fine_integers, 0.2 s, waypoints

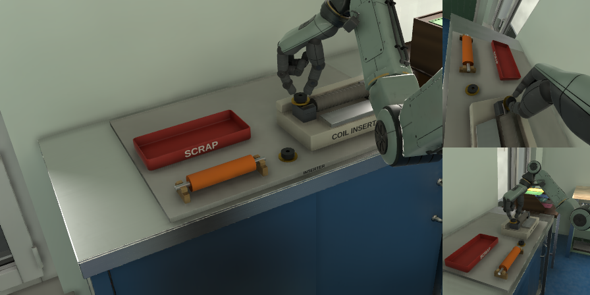R 702 -28 124, 0 0 -100, 58 81 1, 5, tips 19 40 148, 21 73 150, 8 53 90, -13 48 80. Camera -280 421 644, 82 -22 -52, -31 -95 -9
70152,-2844,12363,9560,29886,71,457,1850,3952,14828,2100,7341,15004,815,5299,9010,-1338,4841,7987

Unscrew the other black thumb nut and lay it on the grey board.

70183,-2843,12354,11111,29344,67,889,1951,3498,14835,2050,7741,15004,813,5293,9013,-1338,4850,7944
